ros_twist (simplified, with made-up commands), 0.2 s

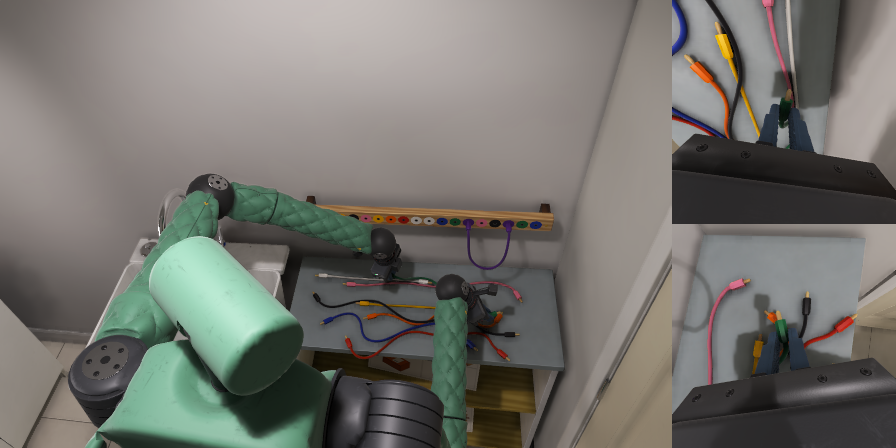R 713 -405 74, 24 -52 -82, -91 -41 -1, 14. L 804 -102 99, 22 -7 -97, 93 -29 23, 15. Camera -262 -316 1534, 64 22 -73, 21 -97 -11

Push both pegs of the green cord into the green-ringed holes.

right_twist: {linear: {x: -0.026, y: -0.063, z: 0.176}, angular: {x: -0.01, y: -0.01, z: 0.75}}
right_gripper: {position: 0.000}
left_twist: {linear: {x: -0.036, y: -0.141, z: 0.126}, angular: {x: 0.06, y: 0.14, z: -0.71}}
left_gripper: {position: 0.000}
